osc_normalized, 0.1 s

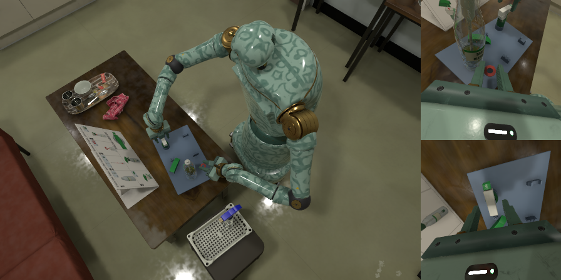R 609 -171 606, 0 -1 -100, -100 0 0, 50. L 483 66 601, 44 -69 -57, -84 -54 0, 26. Base. Camera 632 549 1866, -17 -42 -89, -89 45 -4

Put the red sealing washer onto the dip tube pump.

[0.000, 0.000, 0.000, 0.000, 0.000, 0.000, 0.10, 0.002, 0.002, 0.108, 0.000, 0.000, -0.009, 0.57, 0.000, 0.000, 0.000]
